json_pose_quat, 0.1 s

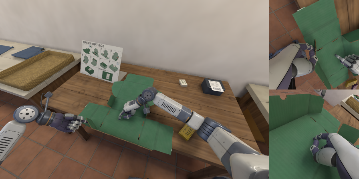R 477 -20 6, -13 7 -99, 18 98 5, 0, tips 33 78 94, 29 109 122, 6 40 64, -10 37 59, -22 38 55. L 421 210 111, -12 -97 -21, -26 -17 95, 0, tips 32 -78 94, 29 -112 121, 6 -41 64, -10 -37 59, -22 -37 55. Base. Head -7 45. Camera 128 -10 602, 71 -9 -70, -12 -99 0
{"right": {"position": [0.477, -0.020, 0.006], "rotation": [0.066, -0.088, -0.993, -0.029], "gripper": 0.000, "thumb": [0.033, 0.078, 0.094], "index": [0.029, 0.109, 0.122], "middle": [0.006, 0.040, 0.064], "ring": [-0.010, 0.037, 0.059], "little": [-0.022, 0.038, 0.055]}, "left": {"position": [0.421, 0.210, 0.111], "rotation": [0.629, 0.764, -0.140, 0.039], "gripper": 0.000, "thumb": [0.032, -0.078, 0.094], "index": [0.029, -0.112, 0.121], "middle": [0.006, -0.041, 0.064], "ring": [-0.010, -0.037, 0.059], "little": [-0.022, -0.037, 0.055]}, "base": [0.000, 0.000, 0.000], "head": [-0.125, 0.781]}

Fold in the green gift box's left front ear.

{"right": {"position": [0.474, -0.026, -0.011], "rotation": [0.071, -0.087, -0.994, 0.008], "index": [0.025, 0.084, 0.127]}, "left": {"position": [0.431, 0.178, 0.120], "rotation": [0.627, 0.770, -0.118, 0.018], "index": [0.029, -0.111, 0.121], "ring": [-0.010, -0.038, 0.059], "little": [-0.021, -0.037, 0.055]}}
